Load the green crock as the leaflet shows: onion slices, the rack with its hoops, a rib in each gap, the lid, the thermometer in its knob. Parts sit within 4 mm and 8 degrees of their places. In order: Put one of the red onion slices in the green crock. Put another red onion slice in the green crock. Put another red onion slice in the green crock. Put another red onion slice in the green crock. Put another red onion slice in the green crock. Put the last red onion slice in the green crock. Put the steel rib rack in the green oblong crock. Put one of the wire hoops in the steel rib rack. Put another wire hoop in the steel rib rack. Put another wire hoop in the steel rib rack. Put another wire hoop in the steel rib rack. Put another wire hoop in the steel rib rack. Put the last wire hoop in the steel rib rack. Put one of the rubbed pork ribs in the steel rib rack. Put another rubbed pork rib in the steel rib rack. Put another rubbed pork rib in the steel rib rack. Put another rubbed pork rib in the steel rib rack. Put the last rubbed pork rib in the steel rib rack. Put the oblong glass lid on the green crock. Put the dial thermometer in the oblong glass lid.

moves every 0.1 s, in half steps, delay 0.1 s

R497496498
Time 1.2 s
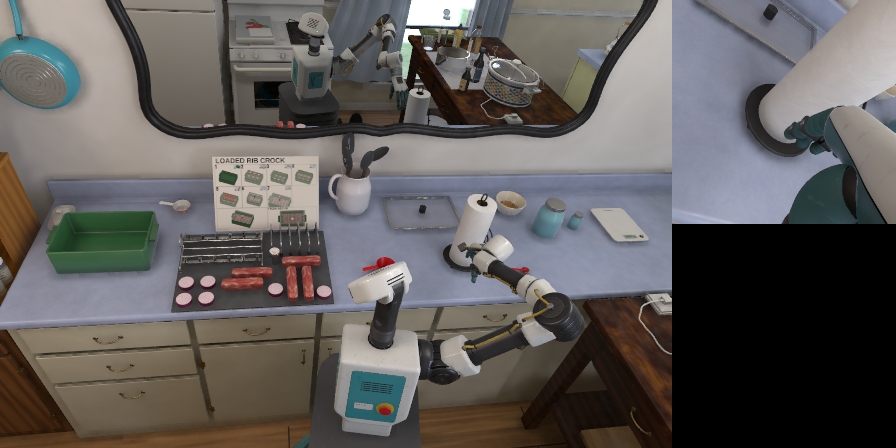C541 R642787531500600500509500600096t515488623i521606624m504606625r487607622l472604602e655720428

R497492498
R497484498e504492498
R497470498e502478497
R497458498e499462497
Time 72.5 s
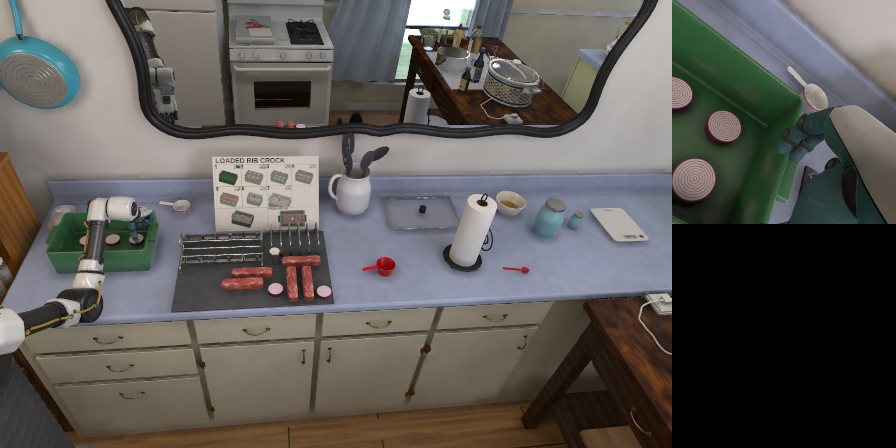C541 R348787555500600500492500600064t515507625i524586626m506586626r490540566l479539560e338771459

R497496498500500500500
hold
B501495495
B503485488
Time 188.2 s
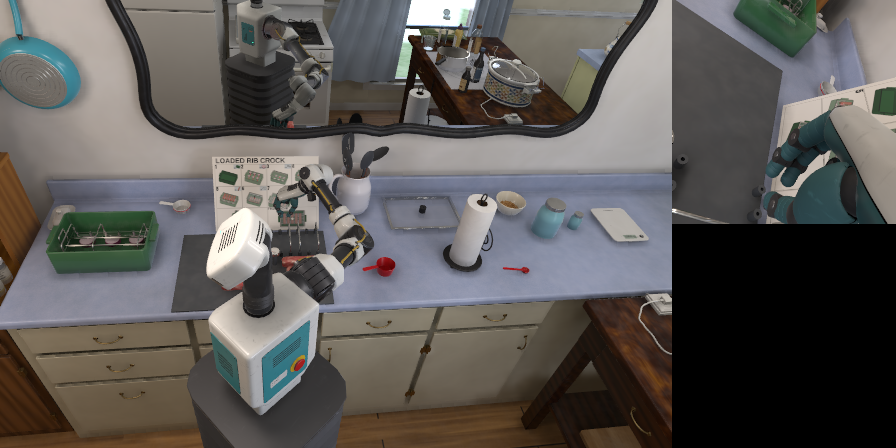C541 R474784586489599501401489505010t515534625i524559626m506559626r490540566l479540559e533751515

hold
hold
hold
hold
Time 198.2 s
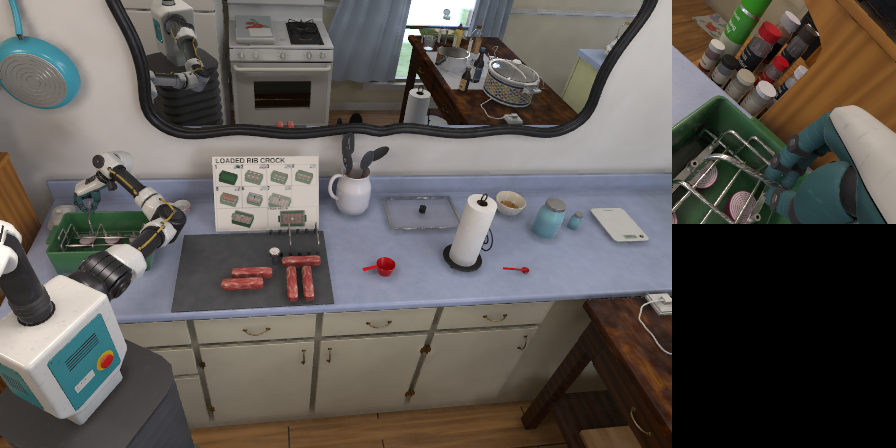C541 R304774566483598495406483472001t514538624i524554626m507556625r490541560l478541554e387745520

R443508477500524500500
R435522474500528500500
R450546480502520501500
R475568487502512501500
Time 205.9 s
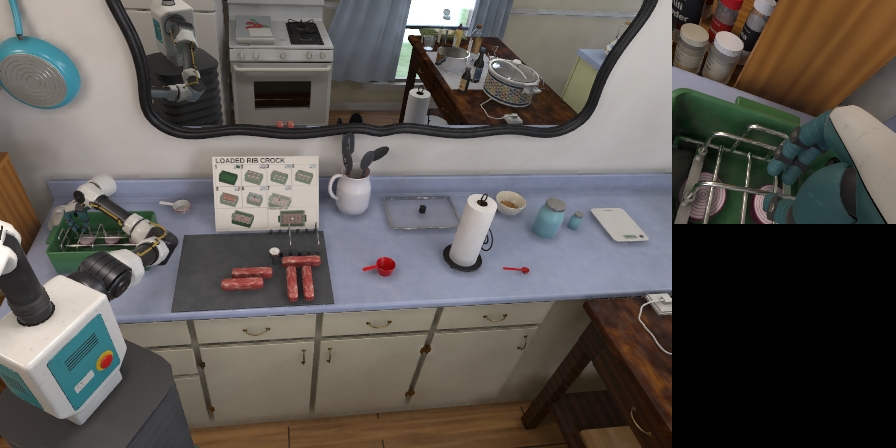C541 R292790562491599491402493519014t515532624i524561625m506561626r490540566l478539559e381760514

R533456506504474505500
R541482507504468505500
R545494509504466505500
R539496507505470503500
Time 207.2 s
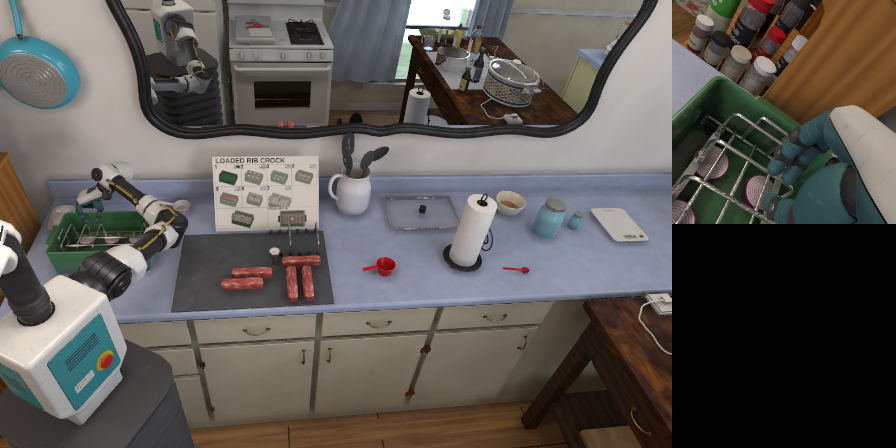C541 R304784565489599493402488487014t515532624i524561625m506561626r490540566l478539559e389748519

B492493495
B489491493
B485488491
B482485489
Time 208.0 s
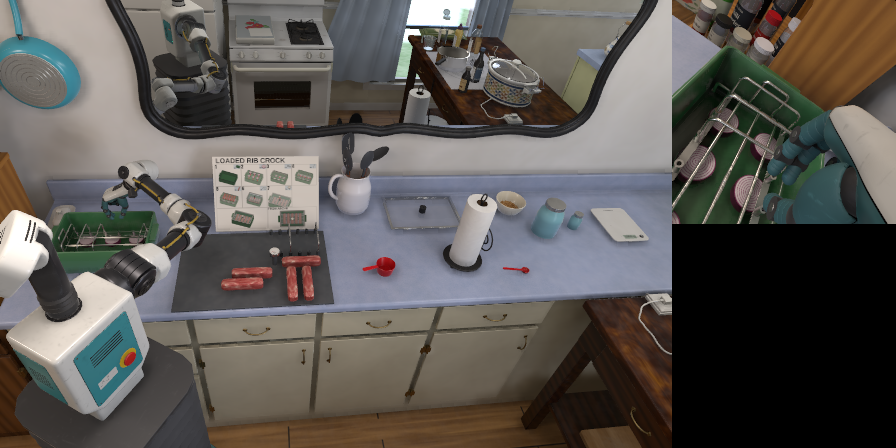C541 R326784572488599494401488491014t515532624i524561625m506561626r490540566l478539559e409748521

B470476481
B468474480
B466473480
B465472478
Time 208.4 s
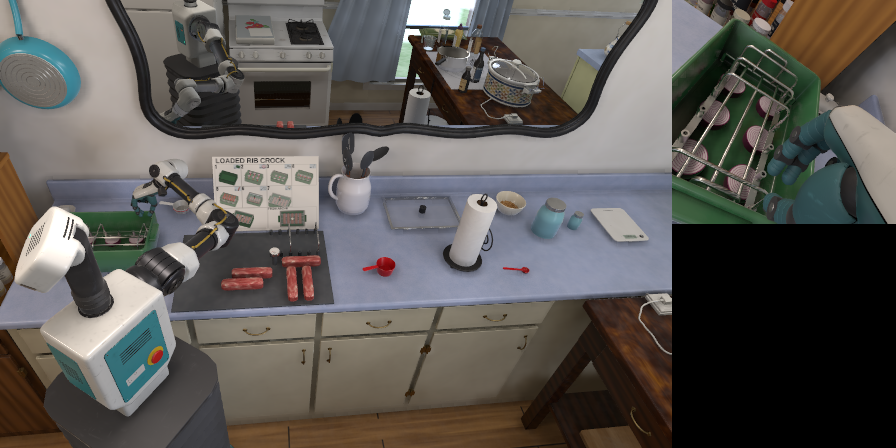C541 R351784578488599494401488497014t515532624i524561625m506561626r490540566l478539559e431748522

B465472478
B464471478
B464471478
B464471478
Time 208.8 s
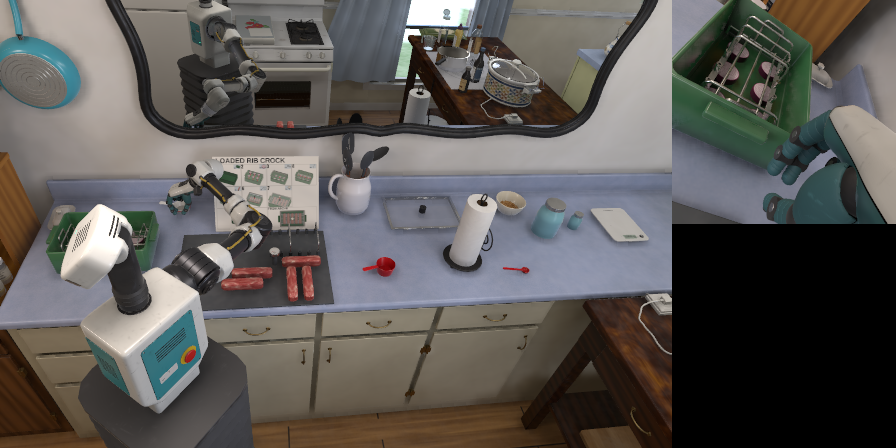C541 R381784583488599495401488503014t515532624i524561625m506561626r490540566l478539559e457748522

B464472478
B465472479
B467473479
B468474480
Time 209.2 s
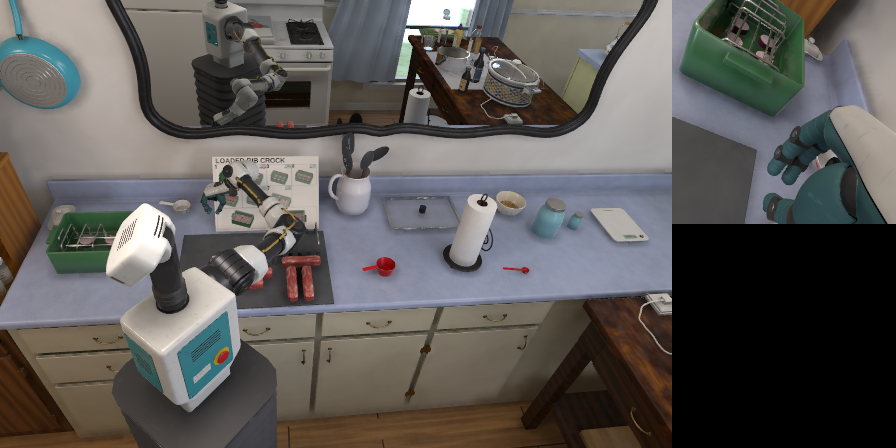C541 R411784586487599496401488509014t515532624i524561625m506561626r490540566l478539559e483748521

B469476481
B471477483
B474479484
B477481485
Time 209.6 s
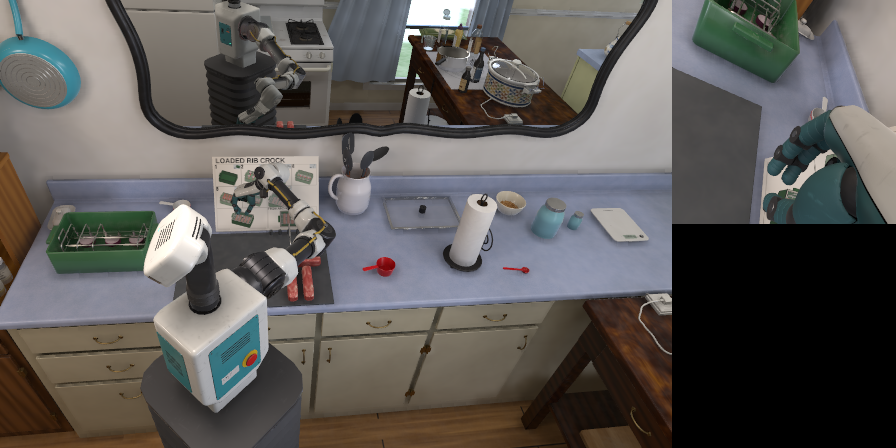C541 R440784587487599497402488516014t515532624i524561625m506561626r490540566l478539559e511748517

B479483487
B482485489
B486488491
B489491493
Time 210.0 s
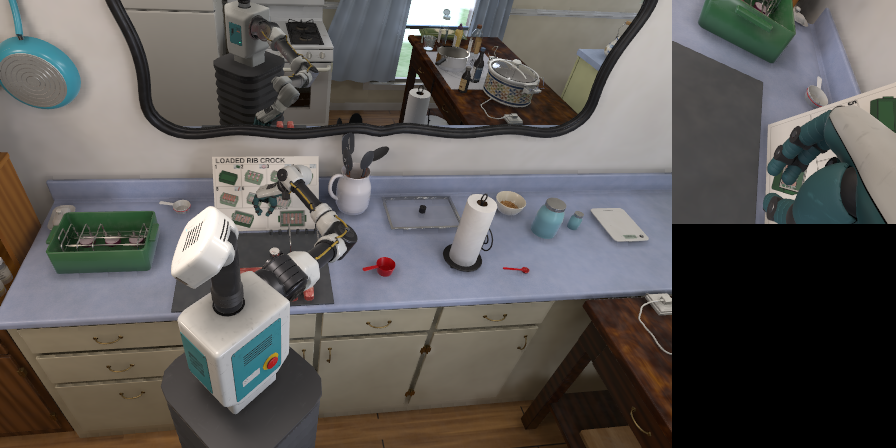C541 R456784587487599497403488519014t515532624i524561625m506561626r490540566l478539559e522748515

B492493495
B495496497
hold
hold
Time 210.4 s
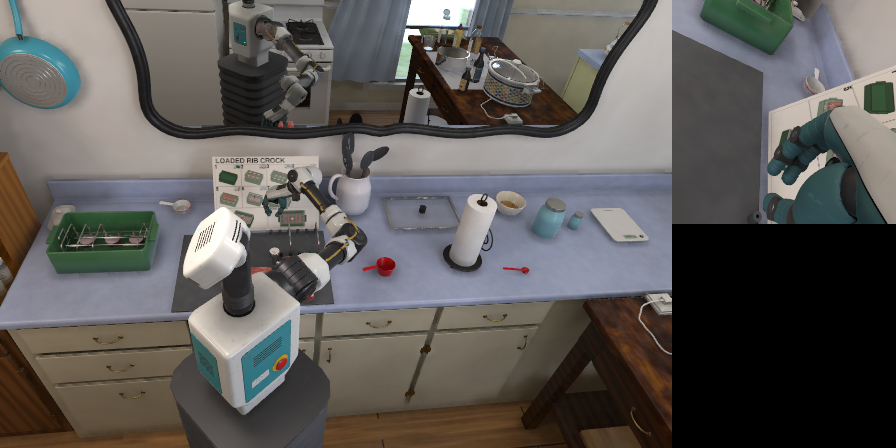C541 R464784586487599497403488520014t515532624i524561625m506561626r490540566l478539559e528748514

hold
hold
hold
hold
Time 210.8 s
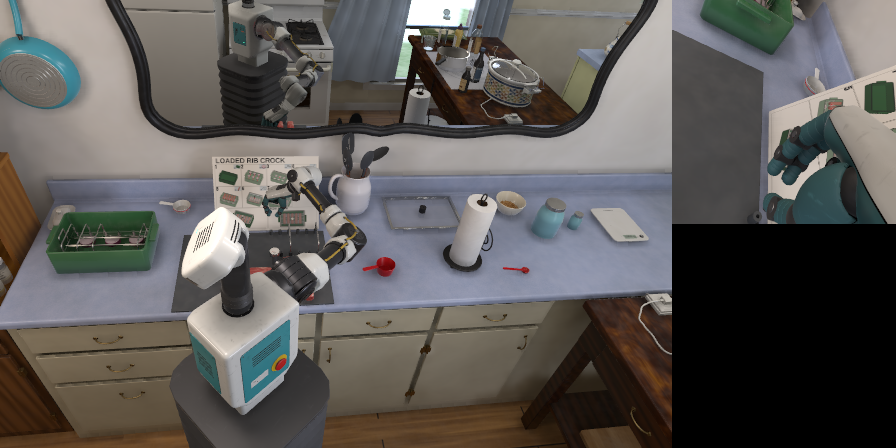C541 R463784586487599497403488520014t515532624i524561625m506561626r490540566l478539559e528748514

hold
hold
R513498495502492501500
R531502494503482502500
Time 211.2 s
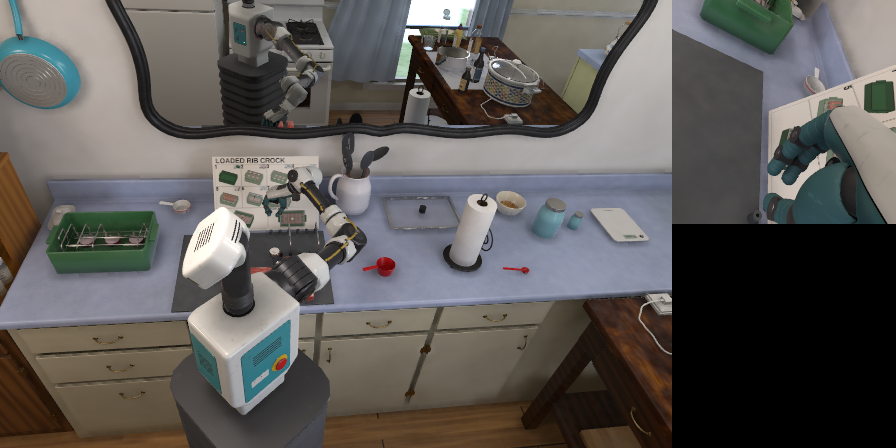C541 R463784586487599497403488520014t515532624i524561625m506561626r490540566l478539559e528748514

R551506494505470503500
R561512493507464505500
R562536492505464506500
R553562490505468506500
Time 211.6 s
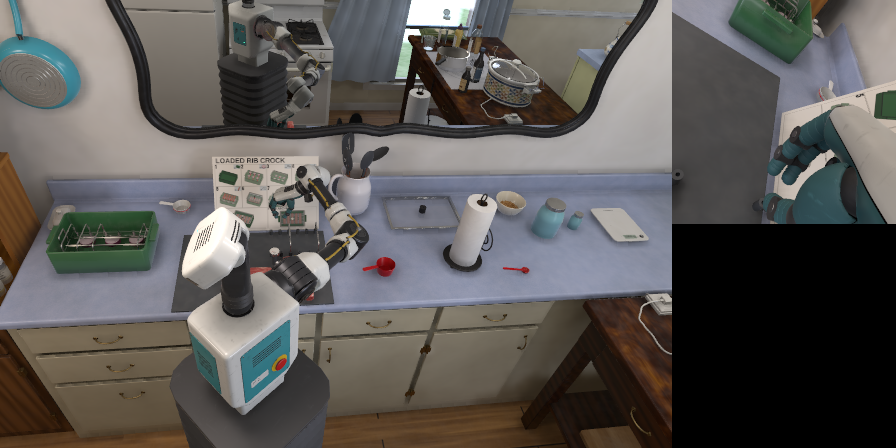C541 R472786586485599498401485503014t515532624i524561625m506561626r490540566l478539559e530745514

R530570492503480502500
R513560495503490499500
R502534497
R501510496
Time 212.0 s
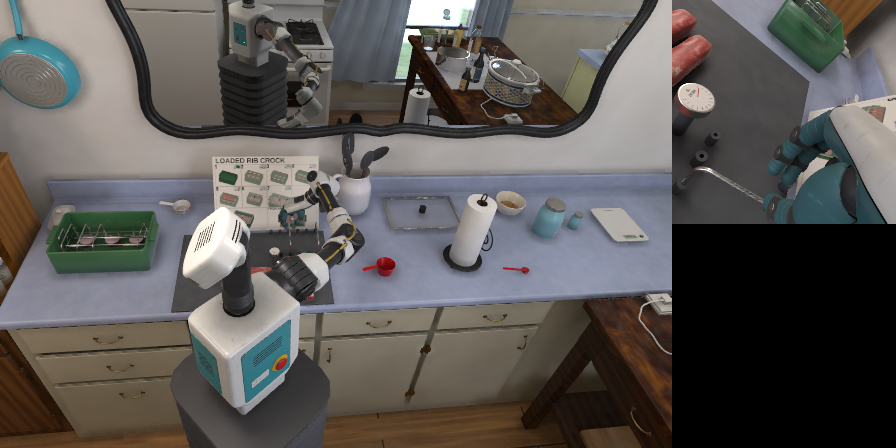C541 R479799585483598498402483488014t515532624i524561625m506561626r490540566l478539559e526750514

hold
hold
hold
hold
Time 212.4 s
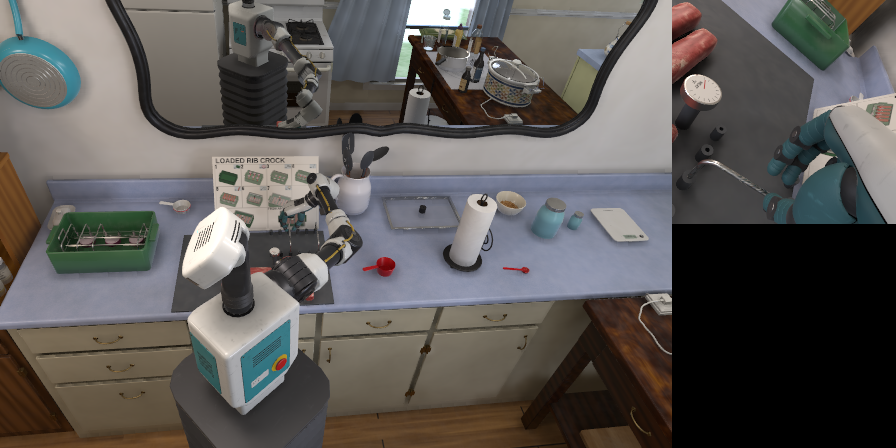C541 R479801585483599498402483487014t515532624i524561625m506561626r490540566l478539559e525751514

R498506496500502500500
R497516493499502502500
R497524493
R499520494
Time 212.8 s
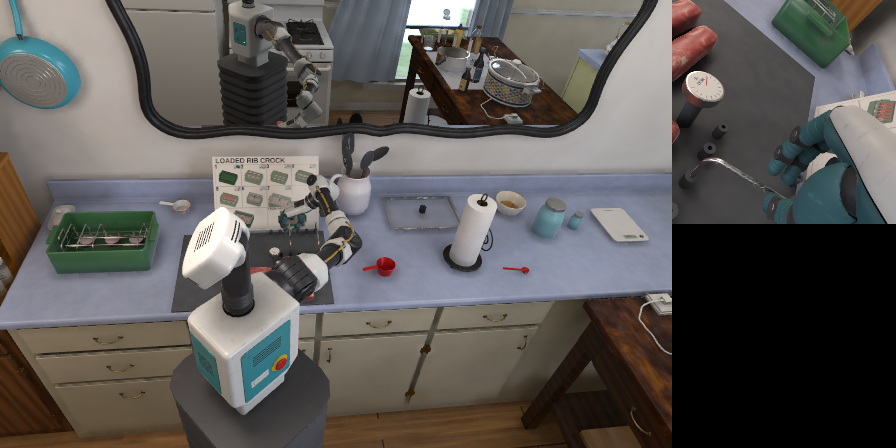C541 R479803585482598498402482488014t515532624i524561625m506561626r490540566l478539559e525751514

R498510496
hold
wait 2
Rt500504500i500495500m500494500
hold
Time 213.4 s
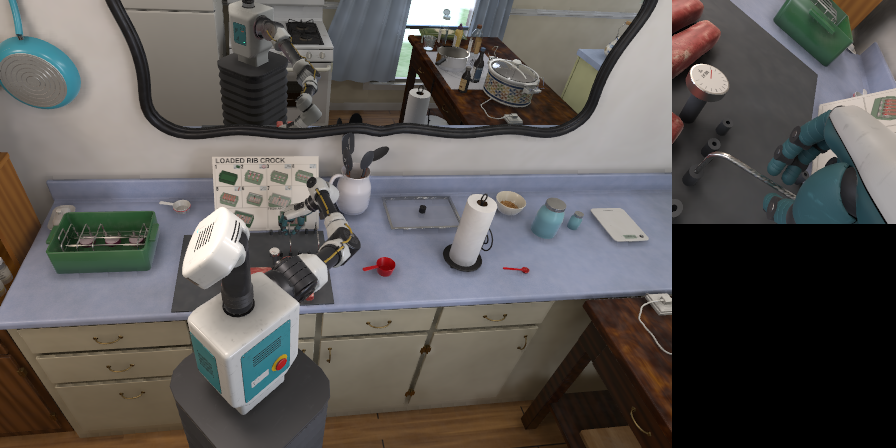C541 R479805585482598498402482488014t515532624i524561625m506561626r490540566l478539559e523753514

Rt500504501i500494500m500494500
Rt500504500i500494499m500494499
Rt500505500i500494500m500495500
Rt500503499i500499500m500499499
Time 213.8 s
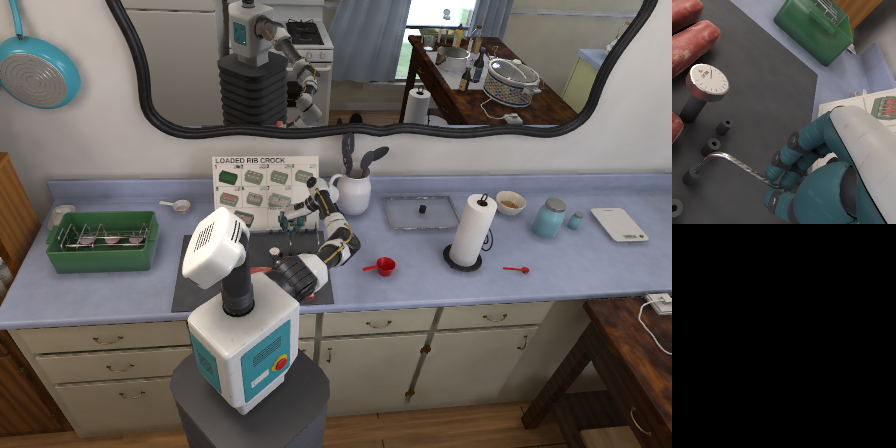C541 R479805585482598498402482488003t515536625i524555626m506554626r490540566l478539559e524753514

Rt501507497i499498498m500498498r500500498l501500498
R501498496r500500497
Rt501508498i499496499m500496499r500500497l501500497
Rr500500497
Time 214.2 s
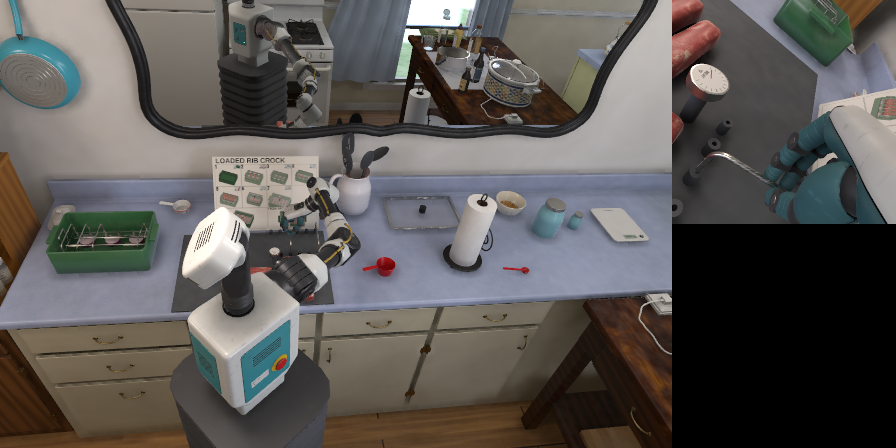C541 R479806585482598498402482488001t515538624i524554625m506554625r490540564l479539558e524753514

Rr500500497l500500498
hold
hold
R499482497m500496498r500501499l500501499
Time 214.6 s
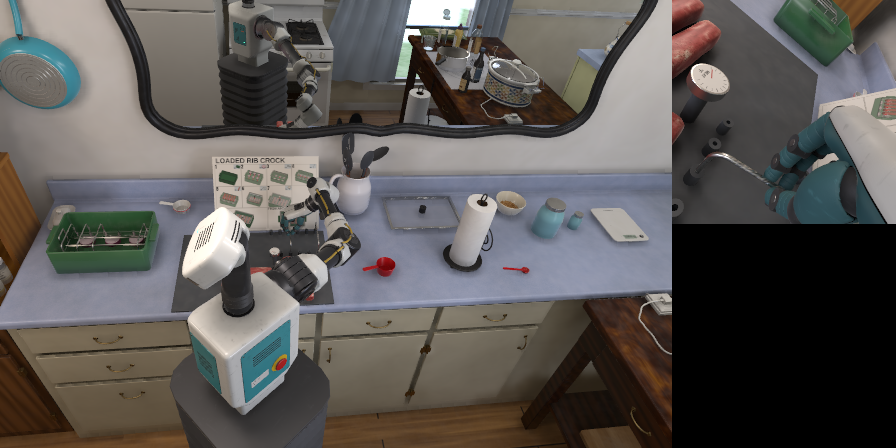C541 R479806585482598498402482488001t515538625i524554626m506554626r490540561l479540555e524753514

R499468497
R501456496
R499454494
R499438494
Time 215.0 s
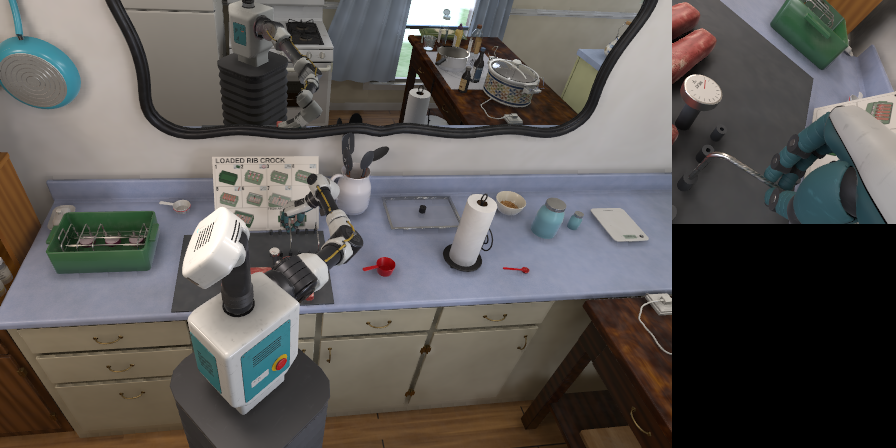C541 R479800585482598498402482488001t515537625i524554626m507554626r491541560l479541554e525751514

R498422496
R492406497500504500500
R482402497500508500500
R458418498500516500500
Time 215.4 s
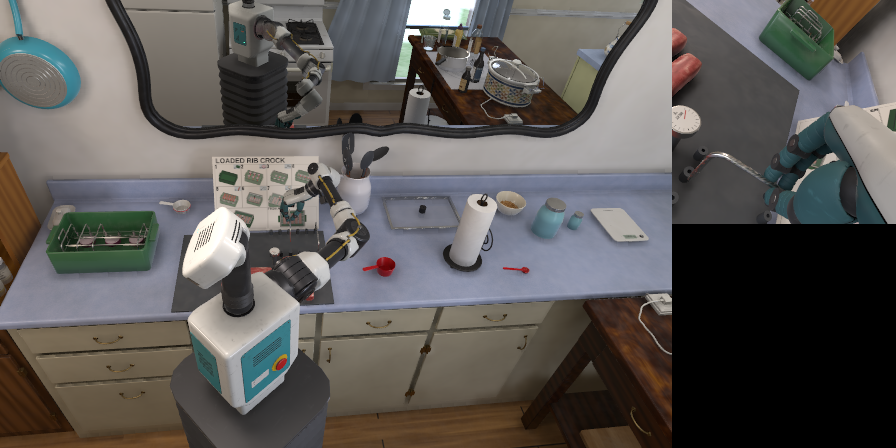C541 R478785585483598498402482490001t515537625i524554626m507554626r491541560l479541554e530744515

R436440502500524500500
R431466501500524500500
R444482503500520500500
R468494500499512502500
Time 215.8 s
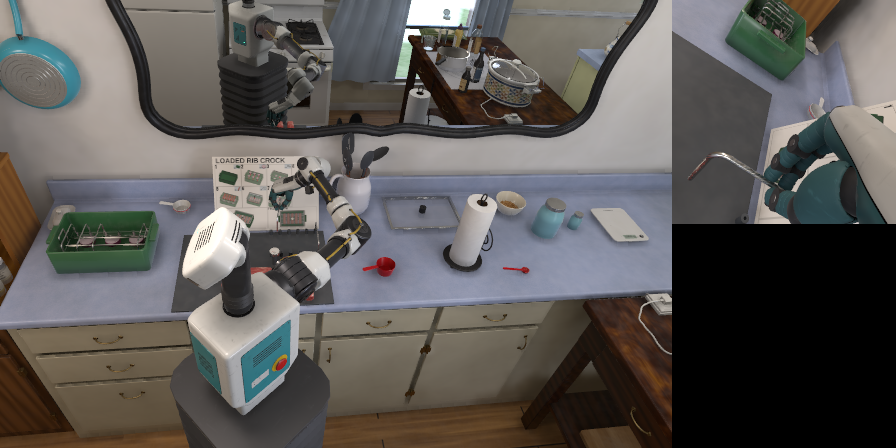C541 R467775586483599500402483503001t515537625i524554626m507553626r491541560l479541554e531741515

hold
hold
hold
hold
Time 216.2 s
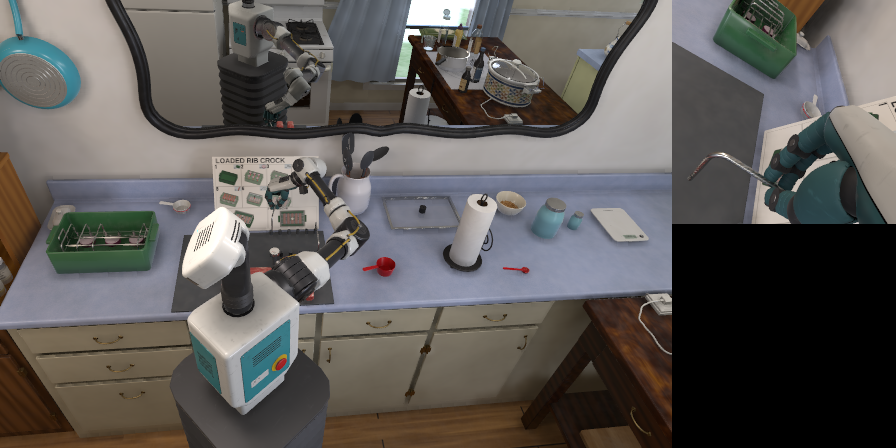C541 R465775586482598500402482507001t515537625i524554626m507553626r491541560l479541554e530743515

hold
hold
B504504504
B511510510
R495496497501500498500 B520518517
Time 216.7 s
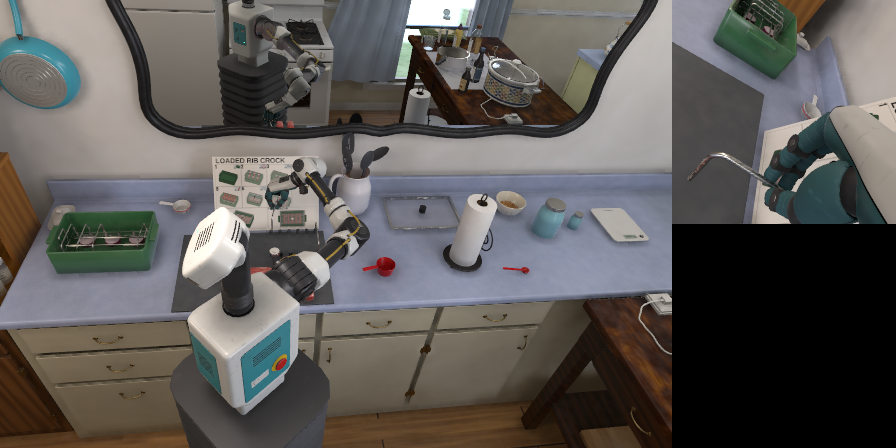C541 R464775586482598500402482507001t515537625i524554626m507553626r491541560l479541554e529743515

R487496498 B528525524
B534531530
B539536535
B543541539
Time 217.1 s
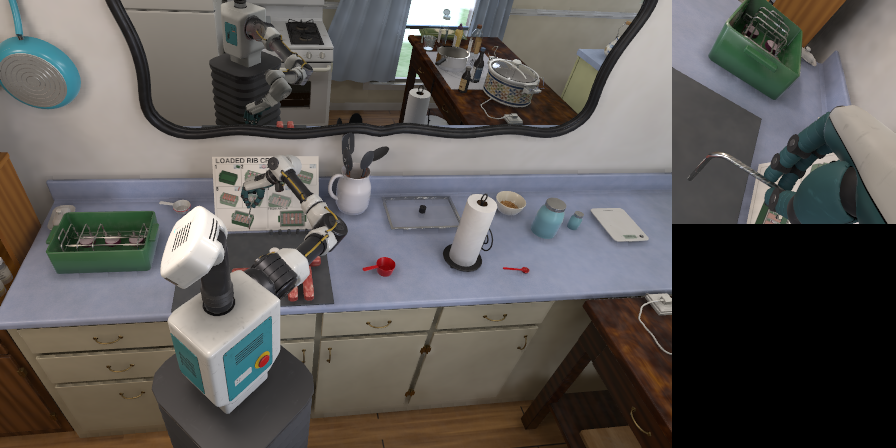C541 R438774586482598500402482500001t515537625i524554626m507553626r491541560l479541554e507743520

B546544542
B546544543
B546543542
B544542541
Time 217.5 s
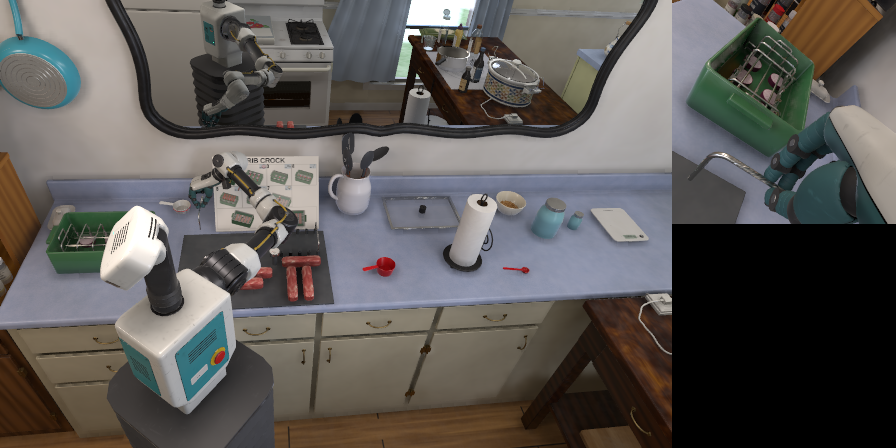C541 R391774581483599498402483489001t515537625i524554626m507553626r491541560l479541554e469742523

B541539538
B537535534
B531528528
B525522522
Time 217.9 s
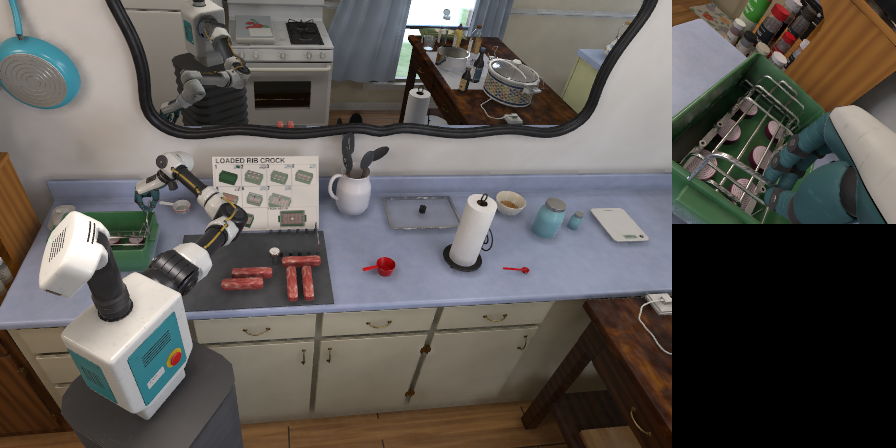C541 R348775572484599496404483478001t515537625i524554626m507553626r491541560l479541554e432742523

B517515515
B508508508
hold
hold
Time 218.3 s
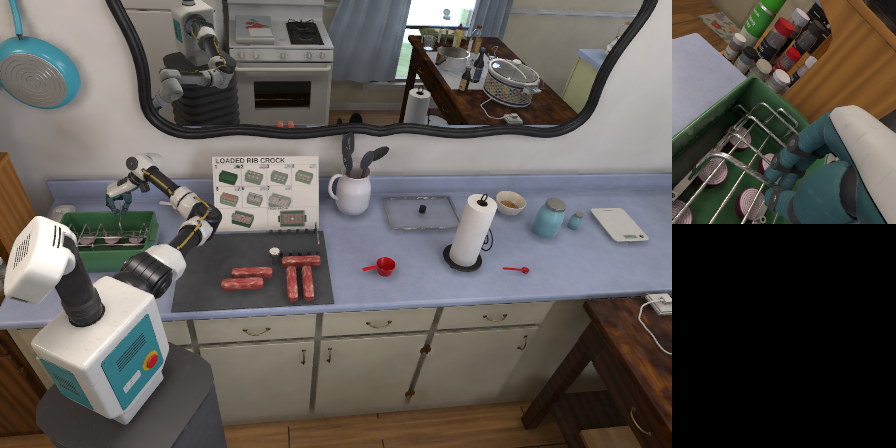C541 R330775566484599495405483473001t515537625i524554626m507553626r491541560l479541554e416742522

hold
hold
hold
hold
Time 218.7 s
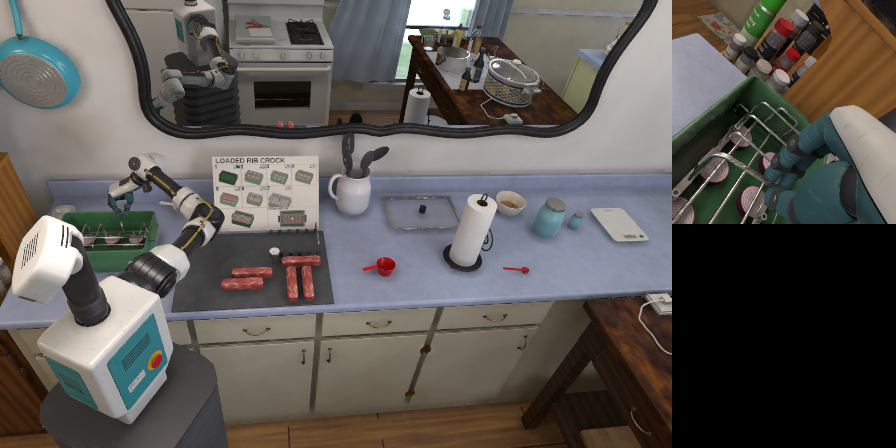C541 R331774566483598495405482473001t515537625i524554626m507553626r491541560l479541554e416743522

hold
hold
R486496495500508500500
R465498491500514500500
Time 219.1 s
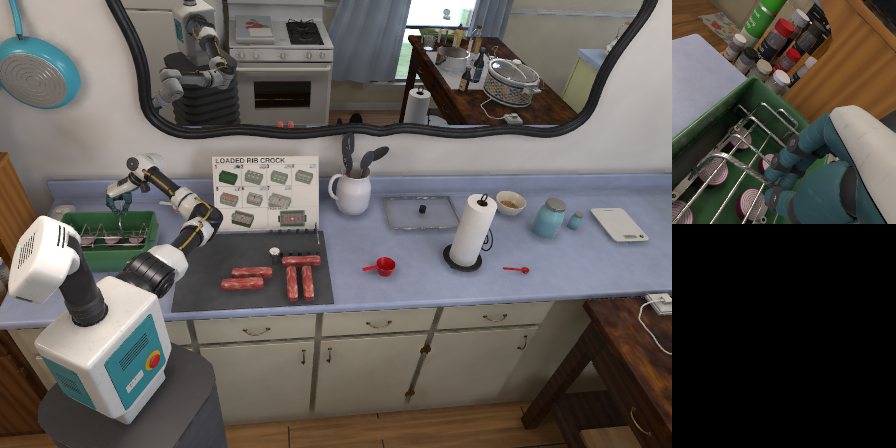C541 R330775566483598495405483473001t515537625i524554626m507553626r491541560l479541554e416742522

R441506486500524500500
R433518488502528501500
R446544490502522501500
R473566493
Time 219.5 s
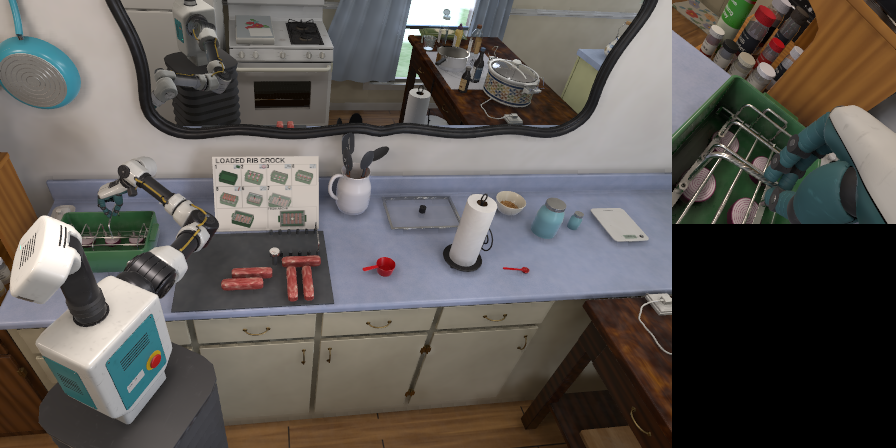C541 R321776565483598497402483487001t515537625i524554626m507553626r491541560l479541554e411750520

R492570497500504500500
R501552498
R502526497
R502508497503500499500
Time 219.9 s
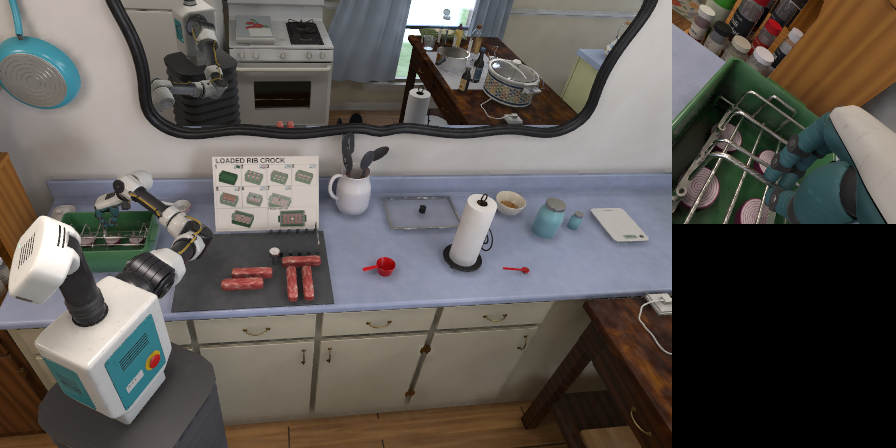C541 R317789564482598498402482491001t515537625i524554626m507553626r491541560l479541554e408757517

Rt502507498r499501499
hold
hold
R503504499500498500500
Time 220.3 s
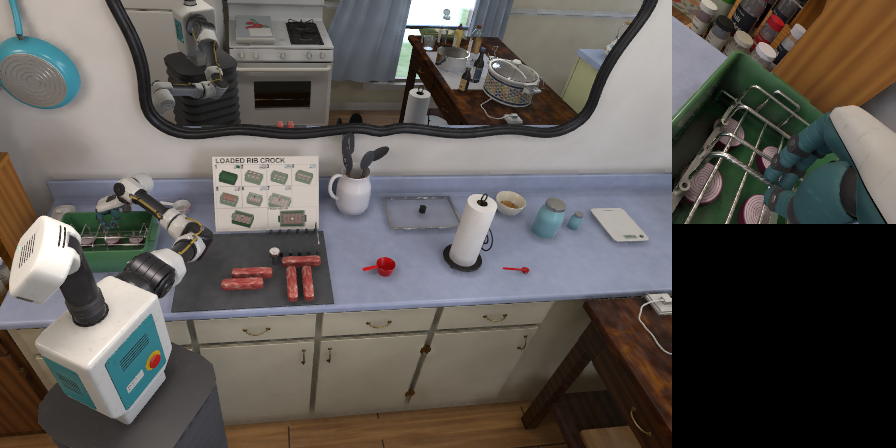C541 R318790564483598499402483491001t516537625i524554626m507553626r490541560l478541554e408758516

R504512501497496501500
R503518499
R497514498
R493514495
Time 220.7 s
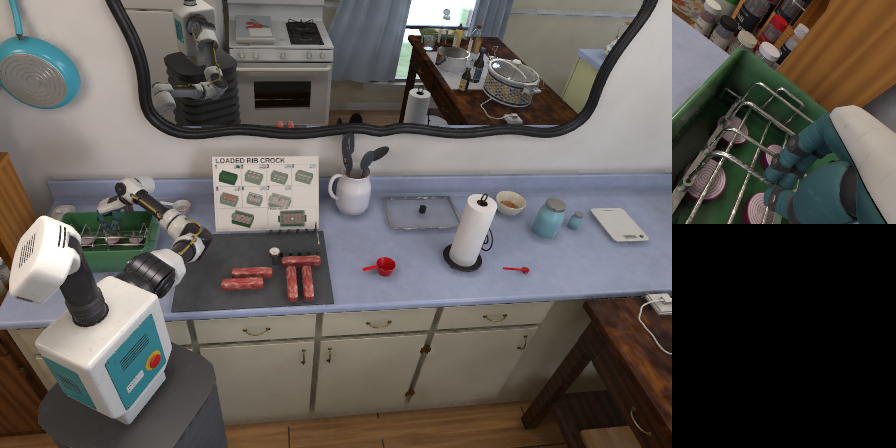C541 R318793565483598497402482490001t516537625i524554626m507553626r490542560l478541554e407759516

R493510495
R495506497
R499500497
hold
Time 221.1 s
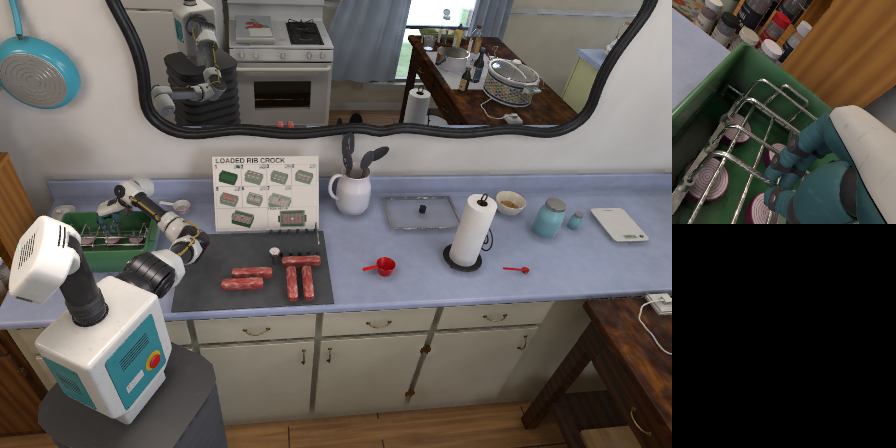C541 R317796565482598497402482490001t516537625i524554626m507553626r490542560l478541554e405761515

hold
hold
hold
R499488497501498498500
R499478497
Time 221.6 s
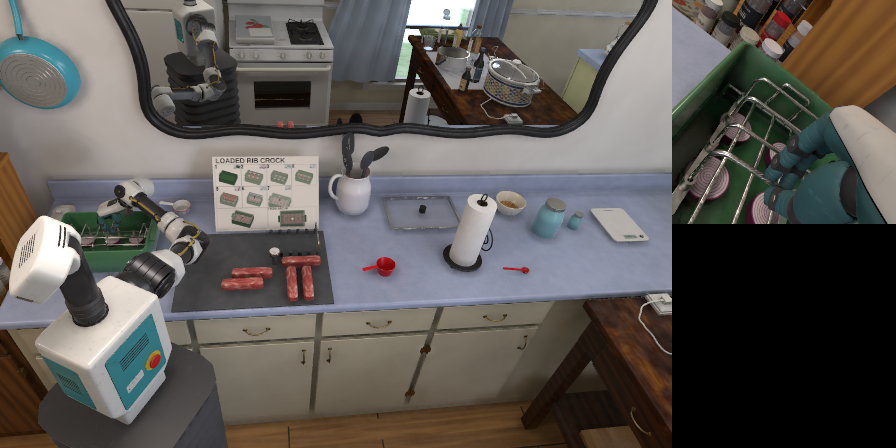C541 R317796565483598497402482490000t516538625i524553626m507553626r490542560l478541554e405761515

R499468497502500497500
R499466497502500497500t500507498
R501474498
hold
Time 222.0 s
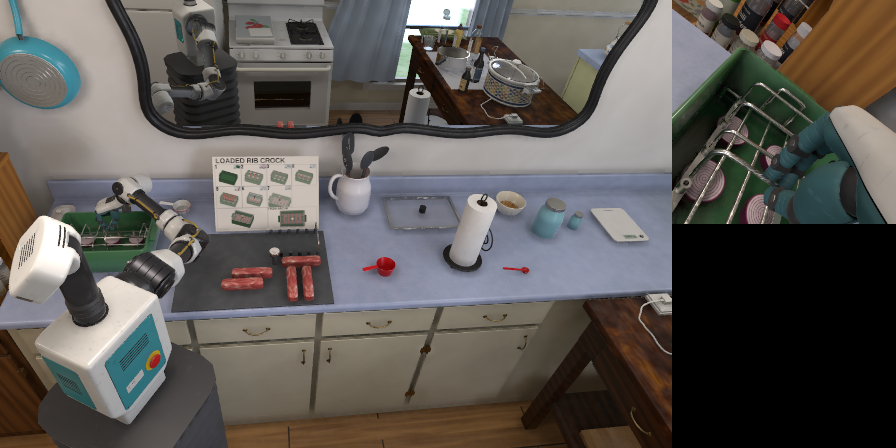C541 R317792565485599498402484489000t516538625i524553626m507553626r490542560l478541554e404759516

hold
R501496496
hold
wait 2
R505506496
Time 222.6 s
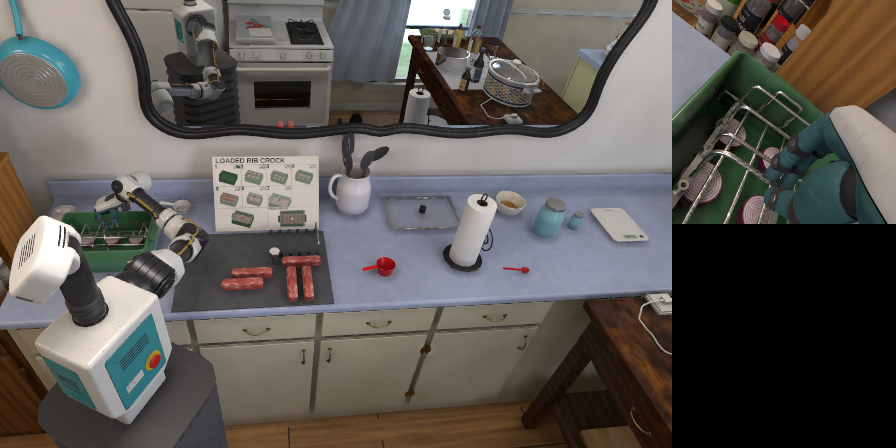C541 R317790565485599498402485489000t516538625i524553626m507553626r490542560l478541554e404759516

R508516496500498500500
R505520496
R498516496500498500500
R492514497
